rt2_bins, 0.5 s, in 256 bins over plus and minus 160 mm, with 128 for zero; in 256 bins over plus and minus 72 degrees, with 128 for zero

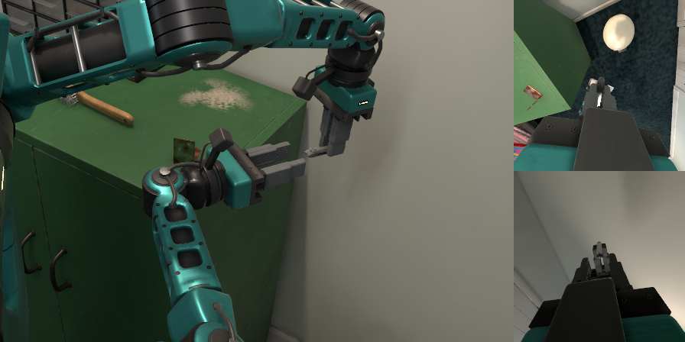R 488 228 140, 97 24 0, -24 97 0, 36. L 565 247 148, 0 1 -100, 24 -97 -1, 12. Camera 189 -490 723, 26 74 -62, 96 -26 9

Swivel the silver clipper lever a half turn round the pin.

0 134 130 128 128 128 128 157 128 128 128 128 128 128 255
